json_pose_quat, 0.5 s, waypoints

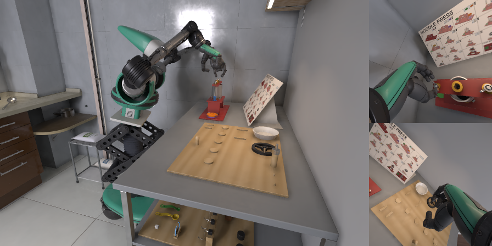R 471 -235 328, 6 0 -100, 100 1 6, 17, tips 17 24 106, 17 70 108, 6 43 74, -10 40 66, -21 39 59. L 552 239 257, 0 -1 -100, -97 -25 0, 27, tips 15 -26 124, 24 -68 125, 6 -68 125, -10 -40 65, -22 -40 57. Base. Camera 393 -1259 447, -5 94 -35, 100 6 0
{"right": {"position": [0.471, -0.235, 0.328], "rotation": [0.020, 0.703, 0.711, 0.019], "gripper": 0.017, "thumb": [0.017, 0.024, 0.106], "index": [0.017, 0.070, 0.108], "middle": [0.006, 0.043, 0.074], "ring": [-0.010, 0.040, 0.066], "little": [-0.021, 0.039, 0.059]}, "left": {"position": [0.552, 0.239, 0.257], "rotation": [0.004, 0.790, -0.613, 0.003], "gripper": 0.027, "thumb": [0.015, -0.026, 0.124], "index": [0.024, -0.068, 0.125], "middle": [0.006, -0.068, 0.125], "ring": [-0.010, -0.040, 0.065], "little": [-0.022, -0.040, 0.057]}, "base": [0.000, 0.000, 0.000]}

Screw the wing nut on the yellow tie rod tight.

{"right": {"position": [0.471, -0.235, 0.327], "index": [0.017, 0.069, 0.108]}, "left": {"position": [0.553, 0.239, 0.257], "rotation": [-0.001, 0.992, -0.125, 0.001], "index": [0.024, -0.067, 0.125], "little": [-0.021, -0.039, 0.059]}}
